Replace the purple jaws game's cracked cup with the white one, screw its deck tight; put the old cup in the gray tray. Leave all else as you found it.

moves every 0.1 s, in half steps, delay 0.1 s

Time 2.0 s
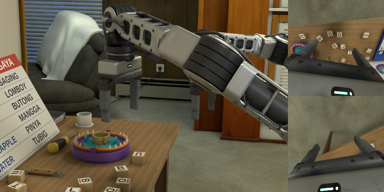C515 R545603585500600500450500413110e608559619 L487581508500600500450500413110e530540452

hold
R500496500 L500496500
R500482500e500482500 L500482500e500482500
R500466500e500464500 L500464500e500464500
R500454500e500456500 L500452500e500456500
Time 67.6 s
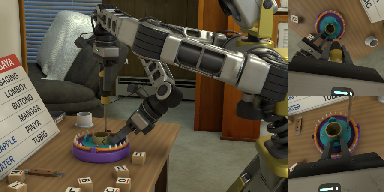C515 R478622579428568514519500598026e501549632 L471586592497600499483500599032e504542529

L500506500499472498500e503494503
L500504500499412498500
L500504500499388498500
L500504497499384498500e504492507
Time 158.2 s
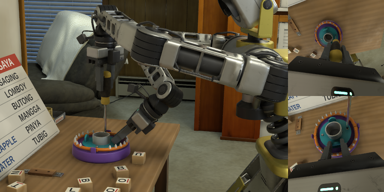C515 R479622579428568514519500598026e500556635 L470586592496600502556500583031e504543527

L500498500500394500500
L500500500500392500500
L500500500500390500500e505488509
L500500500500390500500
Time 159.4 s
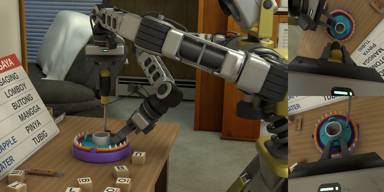C515 R479622579428568514519500598026e500556635 L471586592501600496404500470031e506537532

L500500500500390500500
L500500500502392499500e503490497
L500500500500392500500
L500498500499390498500
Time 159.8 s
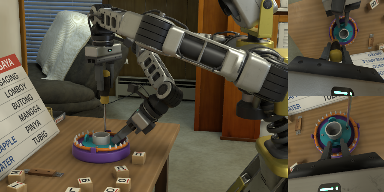C515 R479622579428568514519500598026e500556635 L471586592504600499467500406031e507535532

L500500500500390500500e503486495
L500500500500392500500
L500500500500392500500e508482494
L500500500500396500500
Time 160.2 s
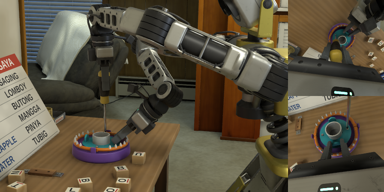C515 R479622579428568514519500598026e500555635 L471586592504600502538500408031e508532530

L498504501500424500500
L498508501500464500500
L502506499499528498500
L502504499499586498500e495512504
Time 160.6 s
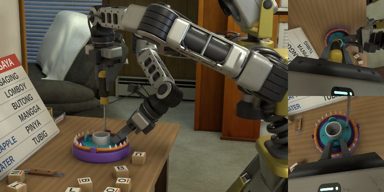C515 R479622579428568514519500598026e500556635 L471586592502600503573501432031e508532530

L502504499499612498500
L502504499499618498500
L500504500499618498500e498516507
L499504498499618498500
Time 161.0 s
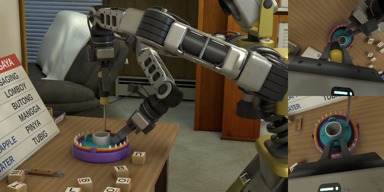C515 R479622579428568514519500598026e500555635 L471586592504600500488500401031e507535531

L499504498500618500500
L500504497500618500500e496510501
L499504498499618498500
L500504500499618498500
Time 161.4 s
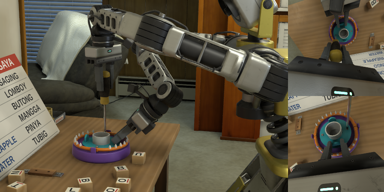C515 R479622579428568514519500598026e500556635 L471586592502600497416500446031e506538532

L500504500499618498500e499508496
L500504500500618500500
L499504498499618498500
L499504498500618497500e496508493
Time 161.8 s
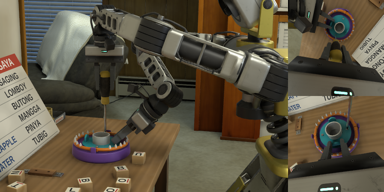C515 R479622579428568514519500598026e500556635 L471586592498600496405500531031e505540531

L499504498500618497500
L500504500500618500500
L500504500500618500500e495510488
L500504500499618498500
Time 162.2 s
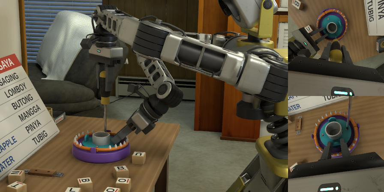C515 R479622579428568514519500598026e500556635 L470586592496600499464500593031e505541529

L500504500499616498500
L500504500499616498500e496510495
L500504500499618498500
L500504500500610500500
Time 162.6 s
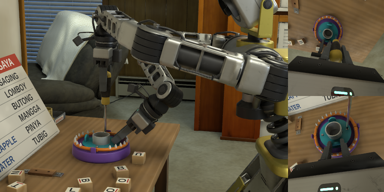C515 R479622579428568514519500598026e500555635 L470586592496600501539500592031e504543527

L502504499500568500500
L500504500499524498500
L500504500
hold
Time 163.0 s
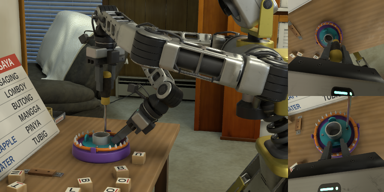C515 R479622579428568514519500598026e500556635 L471586592497600503573501568031e503545527

L500504497502498499500
L499500498502488499500e502492499
L500496500499470498500
L500496500499436498500
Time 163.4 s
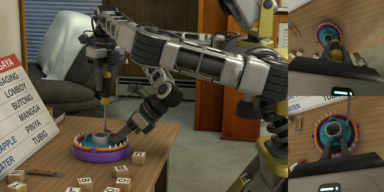C515 R479622579428568514519500598026e500556635 L470586592497600503568500573031e504543527

L500498500500406500500
L500498500500394500500e504488505
L500498500500392500500
L500500500500392500500
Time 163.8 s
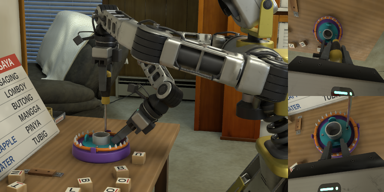C515 R479622579428568514519500598026e500555635 L471586592496600500504500600031e504542528

L499500498500390500500e505488509
L499500498500390500500
L500500500500392500500
L502500499499392498500e505490509
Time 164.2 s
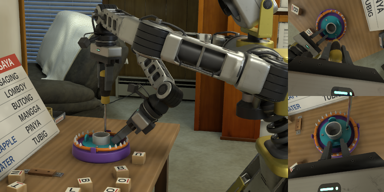C515 R479622579428568514519500598026e500556635 L470586592497600497429500571031e505540530

L500498500500390500500
L500500500500390500500
L500500500500392500500e504492507
L500500500500392500500
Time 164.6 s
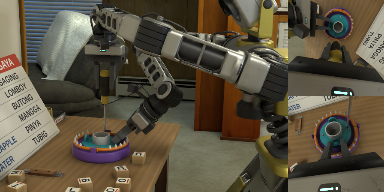C515 R479622579428568514519500598026e500556635 L471586592500600496400500495031e506538532

L500500500500390500500
L500500500500390500500e503490500
L500500500500392500500
L501500502500392500500
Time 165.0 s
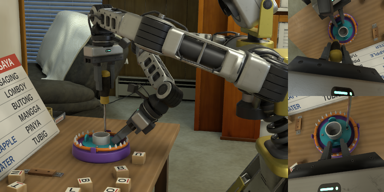C515 R479622579428568514519500598026e500555635 L471586592503600497436500423031e506536532

L500500500500390500500e505488496
L500498500500390500500
L500500500500392500500e505486493
L500500500500392500500
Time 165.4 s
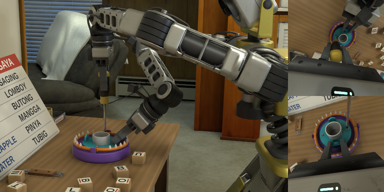C515 R479622579428568514519500598026e500556635 L471586592504600501514500401031e507534531

L500500500500396500500e508482494
L500504500500424500500
L500506500500464500500
L500506500499528498500
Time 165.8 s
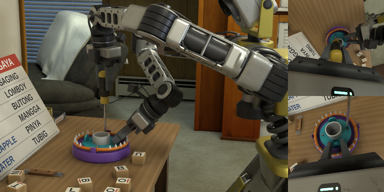C515 R479622579428568514519500598026e500556635 L471586592502600503571501430031e508531530

L500504500499586498500
L502504499499612498500e494518505
L500504497499618498500
L500504497499618498500e495514507
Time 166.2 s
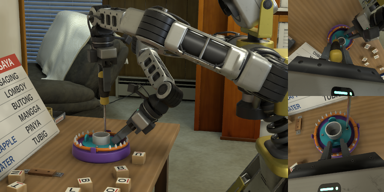C515 R479622579428568514519500598026e500555635 L471586592504600501517500401031e507535531

L499504498499618498500
L500504500499618498500e498512507
L500504500499618498500
L499504498500618500500
